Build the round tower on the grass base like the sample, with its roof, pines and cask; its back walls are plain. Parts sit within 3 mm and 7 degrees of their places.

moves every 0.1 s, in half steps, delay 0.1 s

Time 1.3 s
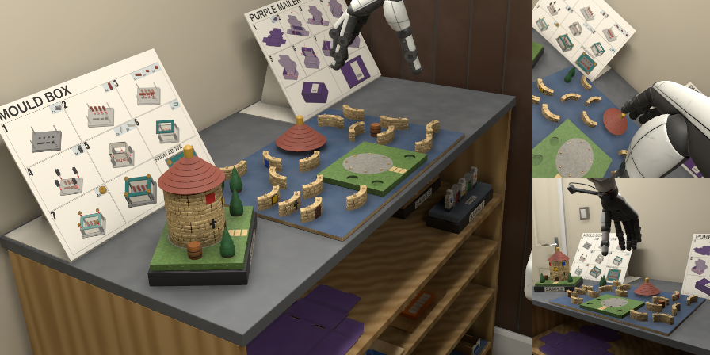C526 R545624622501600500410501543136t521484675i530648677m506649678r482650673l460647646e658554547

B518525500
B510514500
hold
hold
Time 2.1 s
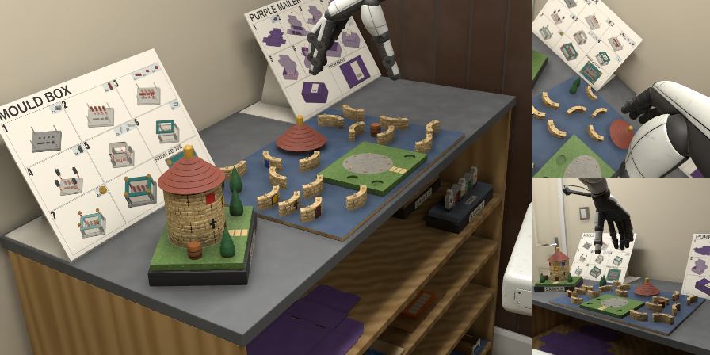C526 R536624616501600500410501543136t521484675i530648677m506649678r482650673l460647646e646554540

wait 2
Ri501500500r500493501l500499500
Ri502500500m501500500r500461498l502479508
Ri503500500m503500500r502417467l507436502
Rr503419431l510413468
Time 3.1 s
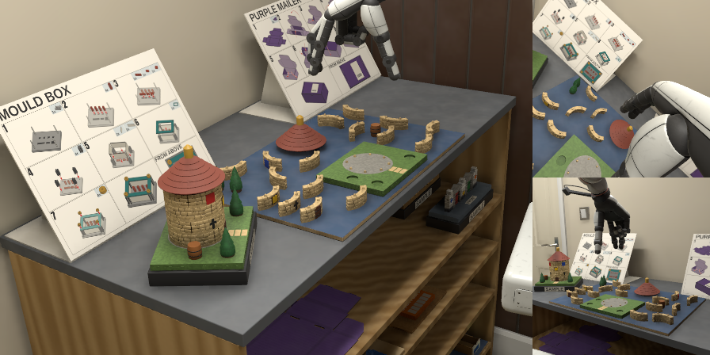C526 R536624616501600500410501543136t521484675i533648677m509649678r485558599l469554591e646554540

R495500492501498496500t500504501i500493501m500496500l501501495
R481504471502492488500t500510501i500487501m500490500r500500498
R464508448504484478500t500511501i500486500m500488500
R447512424510480467500t500513500i500489500m500488500
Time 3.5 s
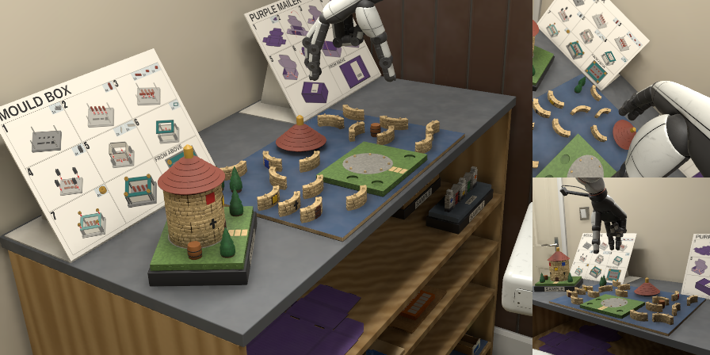C526 R533625612507600501408506539127t522492677i533637678m509642678r486557594l470555585e646554542

R438512408516478463500t500512500i500489500m500488500
R436510403521478467500t500513500i500487500m500488500
R440510405525480473500t500513500i500488500m500488500
R441508401532482478500t500512500i500488500m500488500
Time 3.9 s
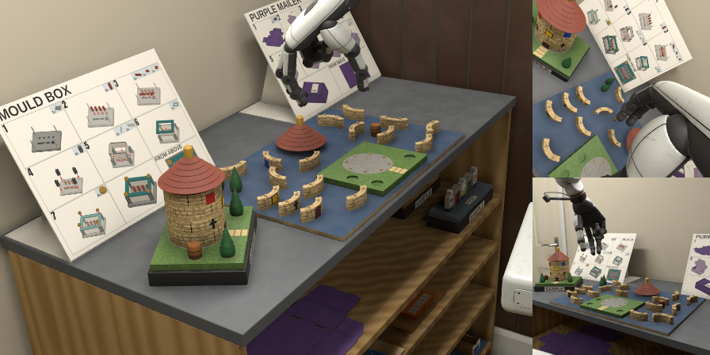C526 R521627593531593518407525527096t522507677i533622678m509627678r486557594l469555585e635553550

R442508399536482484500t500511500i500488500m500488500
R441506396540482491500t500510500i500488500m500488500
R444504400539484498500t500510500i500488500m500488500
R455502415533486504500t500509500i500488500m500488500
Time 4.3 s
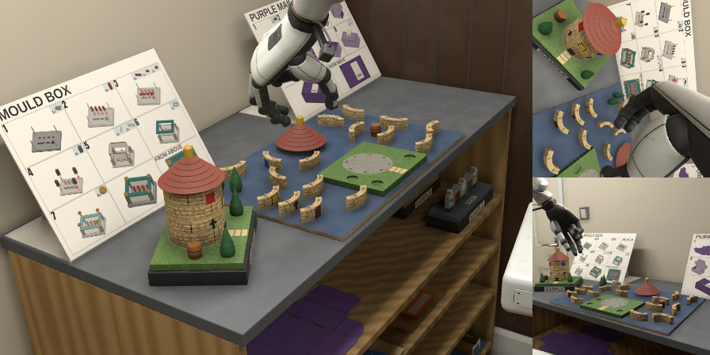C526 R508628573536580548407528523067t522521677i533607678m509611678r486557594l469555585e621554549

R468502437523488507500t500509500i500488500m500488500
R485500466513492505500t500509500i500495500m500488500
R495500490t500510500i500495500m500495500
Rt500510500m500495500
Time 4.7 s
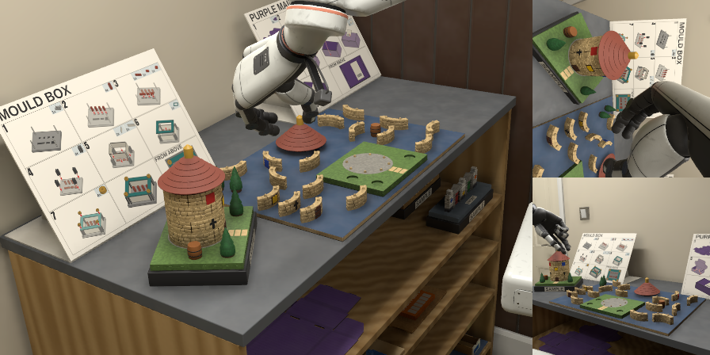C526 R501628562529572563404521520042t522532677i533595678m509596678r486557594l469555585e614555545

Rt500503499i500495499m500497499r500500499
Rt501513497i499491498m500490497r500500496l501501497
Rt500499500i500499500m501500500r500499500l501500500
R503498503t500508498i500498499m500497499r500500499l501500499
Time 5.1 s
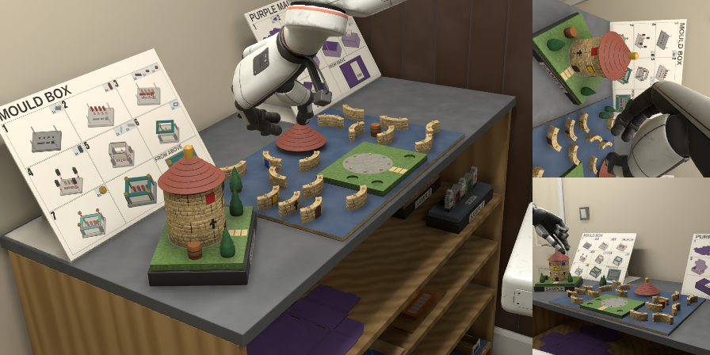C526 R501628562529573562404522520023t522543675i533587677m509589676r486557592l470556583e613555544

R505498504t499496502i501505501m500504502r500500502l500500502
R507498505t500502500i500501500m500499500r500501500l500501500
Rt501507499i499497500m500496499r500501496l500501497
Rt500498501i500502501m500501501r500500501l500500501
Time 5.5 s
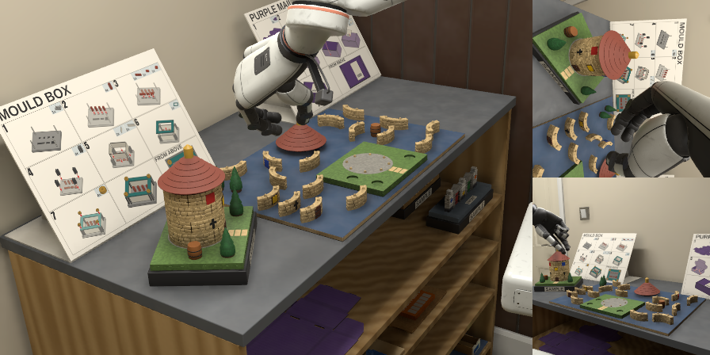C526 R502628562529573562404522520026t522543676i533590677m509591677r486557593l470556584e614555545

Rm500503501
R502500505499502502500r500500503l500500502
R506514517494504504500l501500501
R512534537486508508500
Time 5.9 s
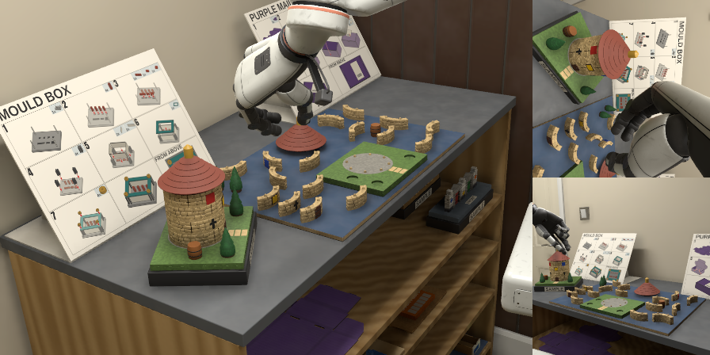C526 R502628563529573561404521521030t521541677i533592678m509592678r486557594l469556584e614555545

R519556558477516515500
R524572573470522523500
R529576577466526528500
R529574575465528530500
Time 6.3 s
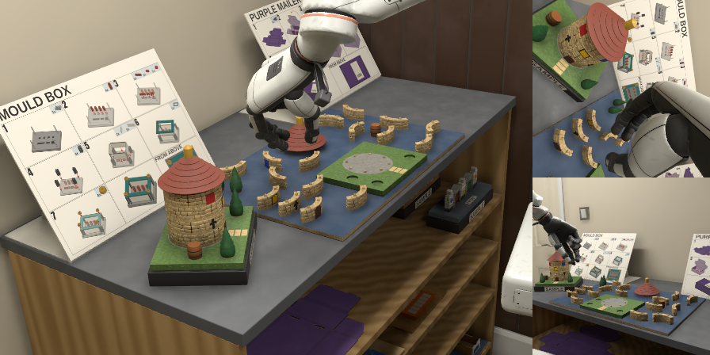C526 R505643575527586543406514530030t521541677i534592678m509592678r486558594l470556585e620554548

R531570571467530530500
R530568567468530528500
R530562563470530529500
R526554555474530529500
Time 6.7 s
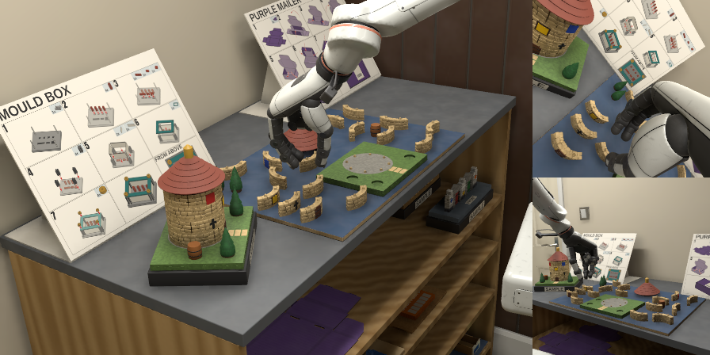C526 R511659588514598515413505548030t521541677i534592678m509592678r486558594l470556585e627553551

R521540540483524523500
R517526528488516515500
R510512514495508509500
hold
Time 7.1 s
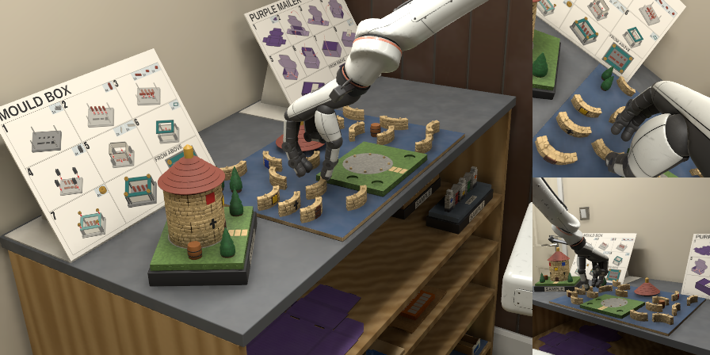C526 R514667595501600500421501561030t521541677i534592678m509592678r486558594l470556585e629553552

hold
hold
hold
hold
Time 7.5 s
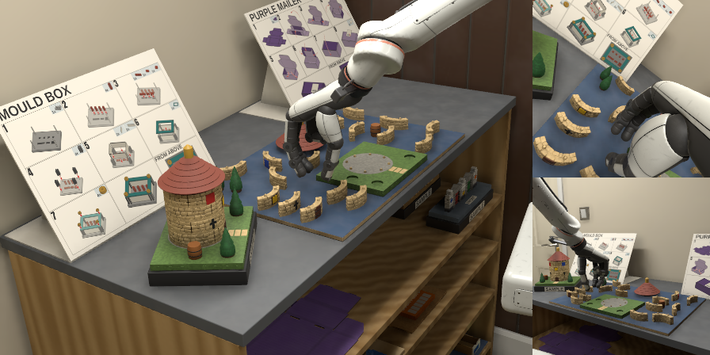C526 R514667595500600500421500561030t521541677i534592678m509592678r486558594l470556585e630553552

hold
R500498500
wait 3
R514496492
R528494483
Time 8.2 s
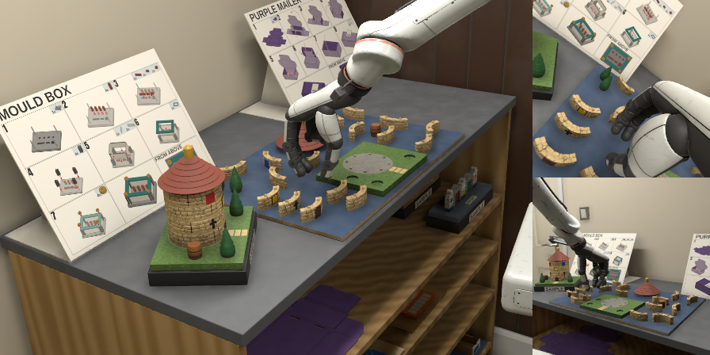C526 R514667595500600500421500561030t521541677i534592678m509592678r486558594l470556585e630553552

R541494475
R547498471498498499500
R541502475
R530506483
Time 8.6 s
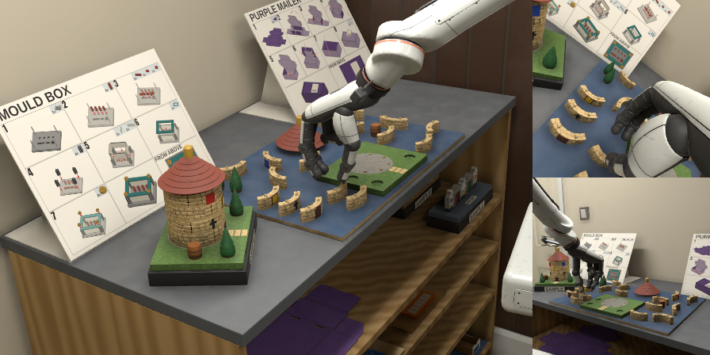C526 R523667589500600500420500561030t521541677i534592678m509592678r486558594l470556585e639553549

R516506491
hold
hold
R500500500501500498500
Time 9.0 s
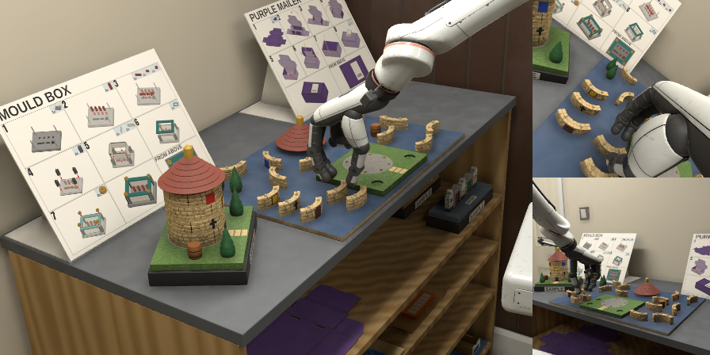C526 R526668588500600500420500560030t521541677i534592678m509592678r486558594l470556585e642553548

hold
hold
R502514501t500505500i500496500m500497500
R502530501t500507500i500494500m500495500
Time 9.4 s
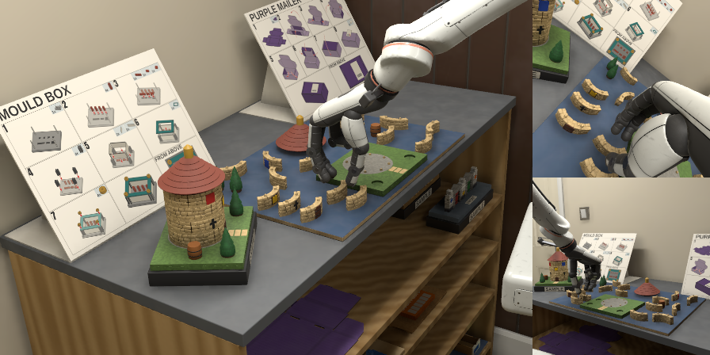C526 R525668588501600500420500560030t521541677i534592678m509592678r486558594l470556585e642553548

R500534500i500493500m500495500
R500526500t500506500i500493500m500495500
R502514501t500505500i500493500m500495500
R502508501t500506500i500493500m500495500
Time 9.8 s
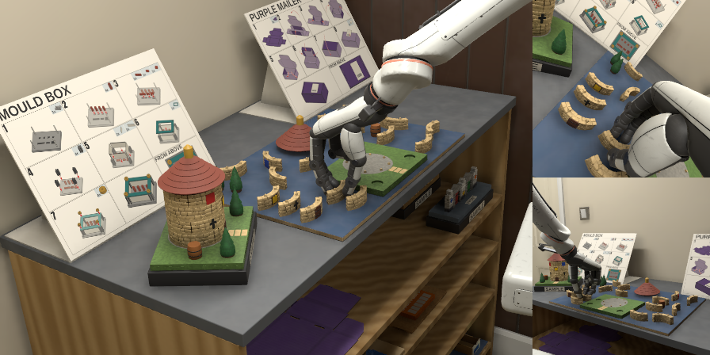C526 R525674587501600500420501560015t522549677i534584679m509586678r486558594l470556585e638553549

Rt500501499i500498499m500495499
Rt500506498i499497498m500499499r500500499l500500499
Rt501511496i499495498m500497498r500500496l500500496
R502500501t501515496i499493498m500496498l501500496
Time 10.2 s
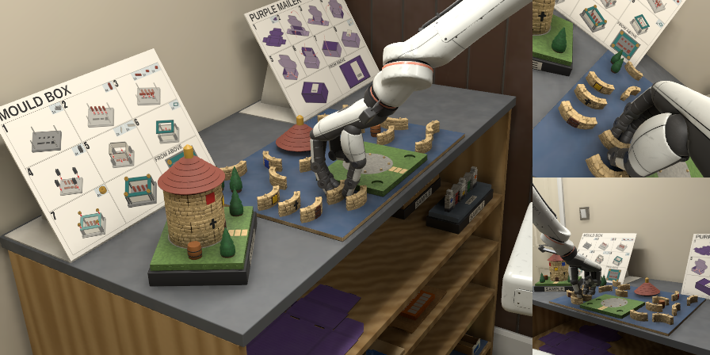C526 R525675588501600500420500560012t521550677i534581678m509583678r486557594l470556584e637553549

Rt501514496r500500496l501501496
Rm499495498r500500496l501501496
R502496501r500500496
R501480503500502500500r500501496l500501497
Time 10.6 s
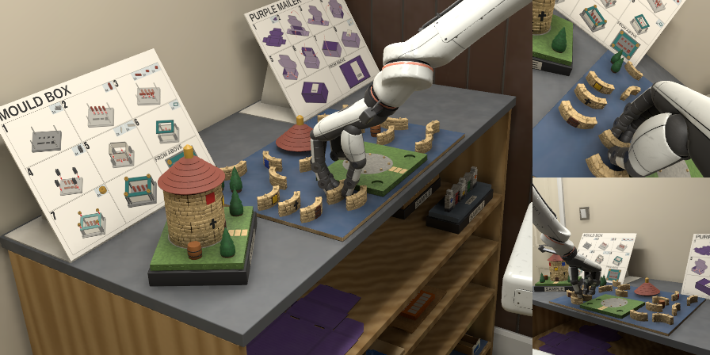C526 R525675588501600500420500560010t521551677i534581678m509584678r486557588l470557579e637553549

R502464505500508500500r500501496l500501497
R506464513500524500500
R509476521500540500500r499501496l500501497
R512486526500550500500
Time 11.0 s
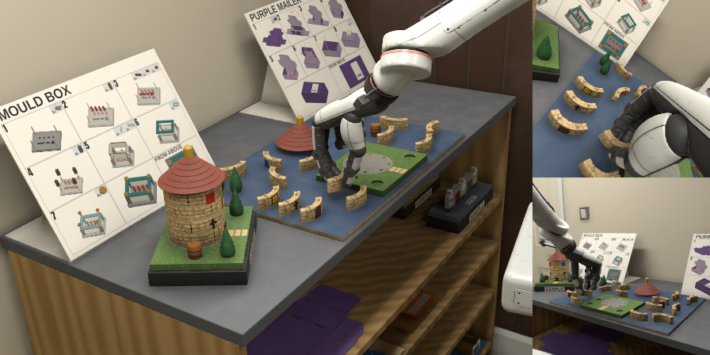C526 R526669589500600500428500570010t521551677i534581678m509584678r486558583l470558575e640553549

R514492526500552500500
R512494526500552500500r500502498l500501498
R511496528501552498500
R511496528503554499500
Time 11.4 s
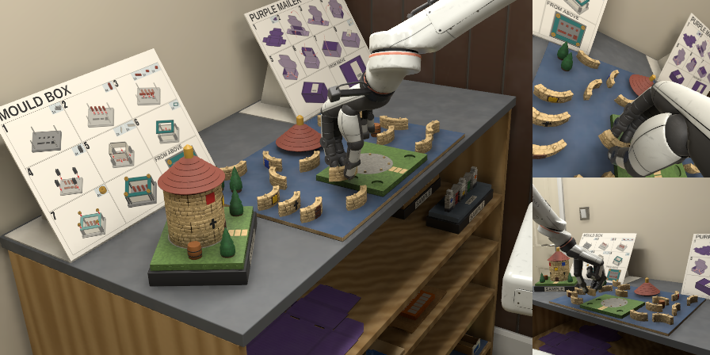C526 R529667595499600500461500592010t521551677i534581678m509584678r486560580l469559573e637553550

R512496526503552499500
R513498528501554498500
R513498528501552498500
R513498528501552498500
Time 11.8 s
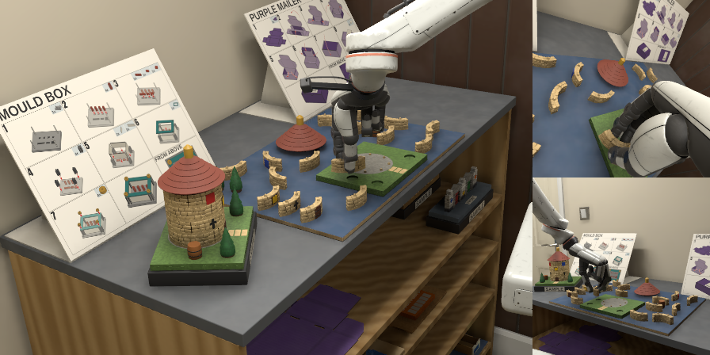C526 R531666601500600500499500600010t521551677i534581678m509584678r486560580l469559572e628553551

R513498528501554498500
R513500528501554496500
R511500528501552496500
R512502526501548498500
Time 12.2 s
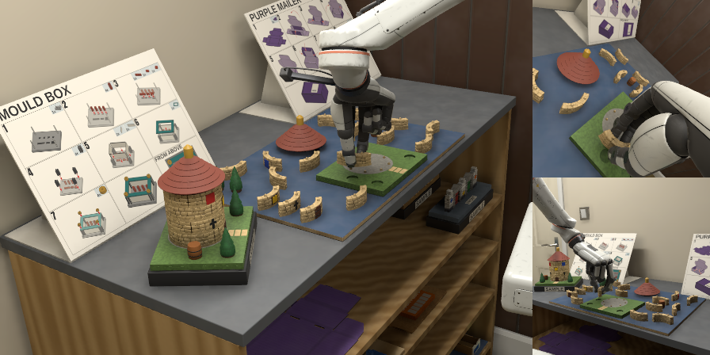C526 R534666607501600501538499593010t521551677i534581678m509584678r486560580l469559572e617554554

R510506523500544500500
R508512518501534498500
R507516511499522497500
R504510506
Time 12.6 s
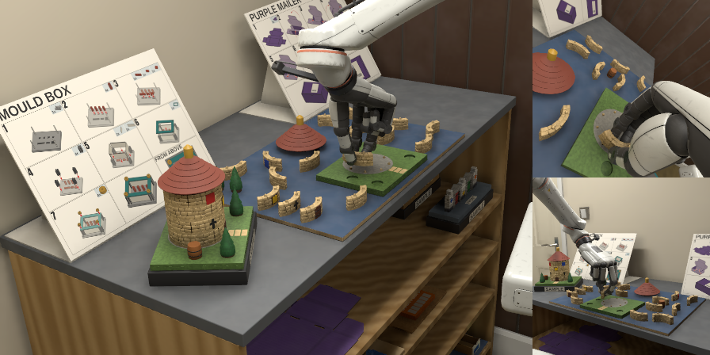C526 R536667611501600501563498577010t521551677i534581678m509584678r486560580l469559572e608557557

R503502503500502500500
hold
hold
R504506500503500499500
R505512498
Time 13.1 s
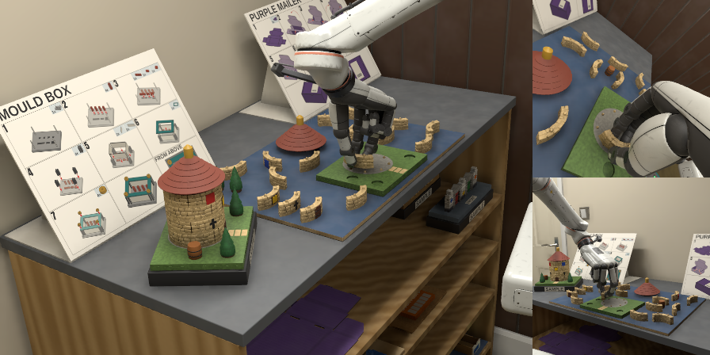C526 R536669611502600501565498576010t521551677i534581678m509584678r486560580l469559572e606558558

R503512499503502499500
R502508501
R502506501
R503506499
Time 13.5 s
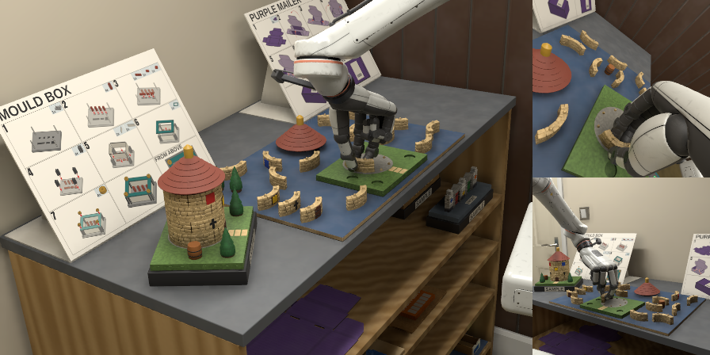C526 R536671612503600502566496575010t521551677i534581678m509584678r486560580l469559572e604558558

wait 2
Rt501506498i499496499m500497499
R503504499t500499500i500499500m500499500
Ri500501500m500501500
Rt500499500i500502500m500502500
R503500499t500499500i500503500m500503500
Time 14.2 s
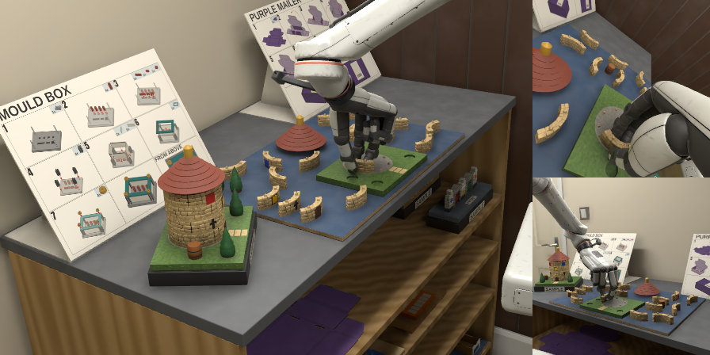C526 R536672612503600503566496575012t521549677i534581679m509584678r486560580l469559572e604559558

R502492501t500498500i500503500m500503500
R501468503t500491500i500510500m500508500r500499502l501498504
R503448514t500492500m500506500r500497509l500498504
R505450555499502502500i500506500m500503500l501497508
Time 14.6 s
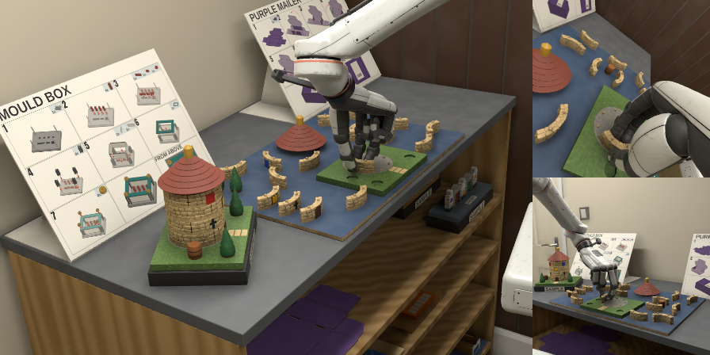C526 R536669612503600502566496575020t521546677i534586678m509589678r486560580l469559573e605558558

R507468599497504501500r500499504l500499505
R509482623498506499500r500500503l501499503
R510492626500508500500r500500503l501500502
R510496626502508501500r500499504l501500502
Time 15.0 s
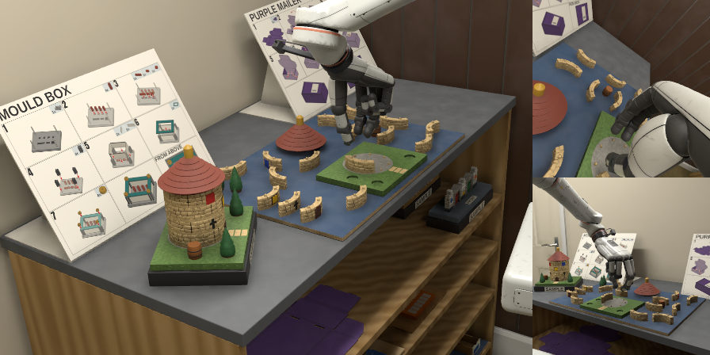C526 R537661630502600500568498573031t521540677i534592678m509592678r486558588l469556580e605559563

R510498626502506501500r500500503l500500502
R509500623503506503500r500500503l500500503
R510500628503506503500
R510502626502506501500
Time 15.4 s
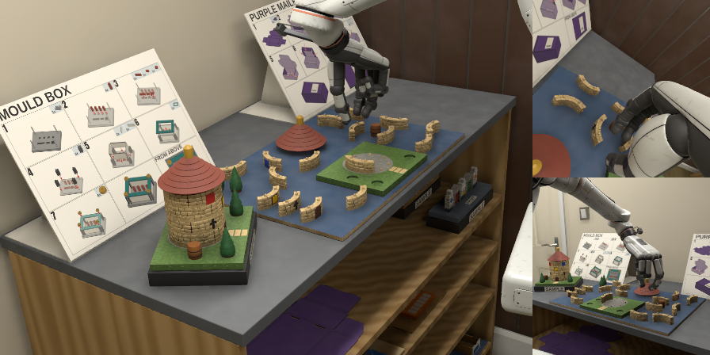C526 R539661657502600500572499570031t521540677i534592678m509592678r486557593l469556583e599564575

R510504626502506501500
R510510621504506501500l501499501
R508518608504506501500
R505528577
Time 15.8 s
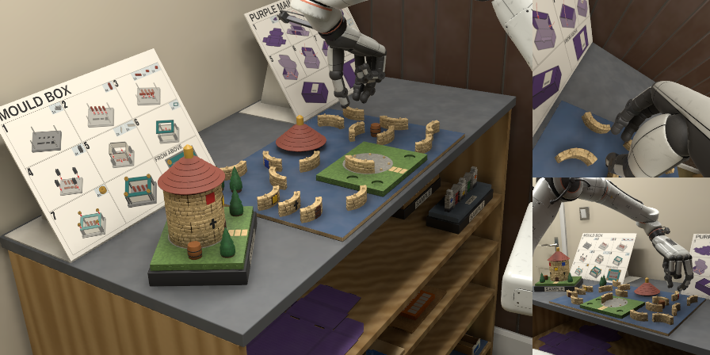C526 R541662684501600499575500566031t521540677i534592678m509592678r486557594l470556584e592574590

R503534542
R501522515504500501500
hold
hold
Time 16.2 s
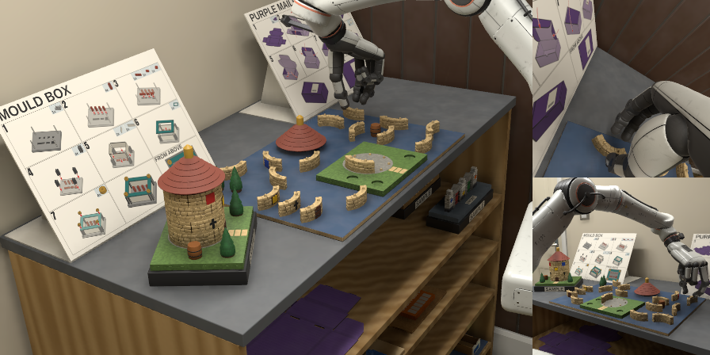C526 R542669695501600499576500565031t521540677i534592678m509592678r486557594l470555585e589582597

hold
hold
hold
R501498496
hold
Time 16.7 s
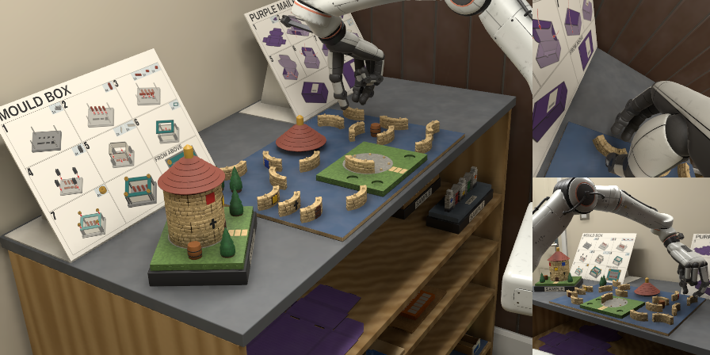C526 R542668695501600500576499565031t521540677i534592678m509592678r486557594l470555585e589581597

hold
R501498498
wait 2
R501512498t500506500i500493500m500495500
R501526498500502500500
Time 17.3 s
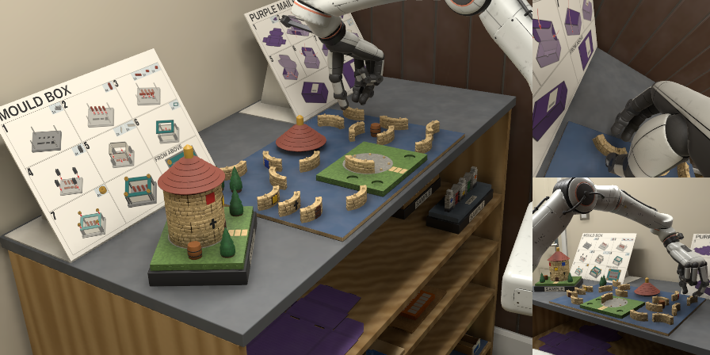C526 R542668695501600500576499565030t521540677i534592679m509592678r486557594l470555585e590581597

R501528498i500493499m500495500
R500518500501500503500t500505500i500493499m500495500
R501512498t500505500i500494500m500495500
Rt500505500m500495500
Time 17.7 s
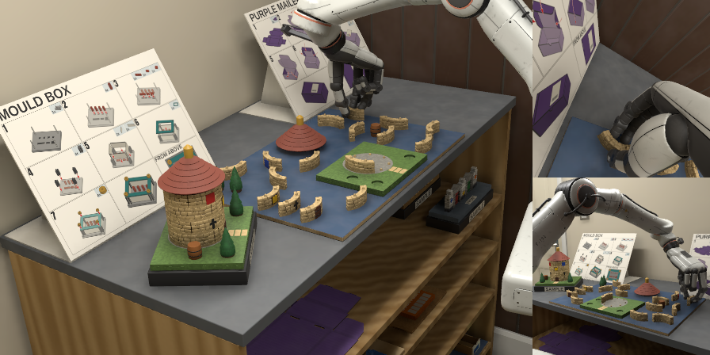C526 R541674695500600500577500564015t521548677i534582678m509585678r486557594l470555585e589583598

Rt500501500i499500500m500499500
Rt501506498i499498499m500498499r500500499l500501498
Rt501511497i499496498m500496498r500500496l500500496
R503500499t501513496i499494498m500495498l501500496
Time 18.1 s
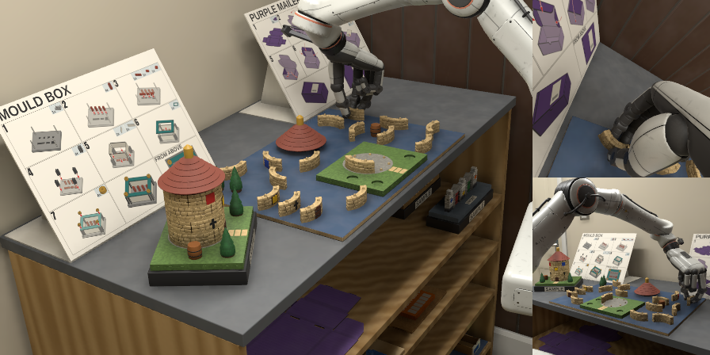C526 R541674695500600500577500564012t521549677i533581678m509583678r486557593l470556584e589582598

Rm499495497r500500496l501501496
Rt501513496i499493498m499494497r500500496l501501496
R501496498500502500500r500500496
R500474489500506500500r500501496l500501497
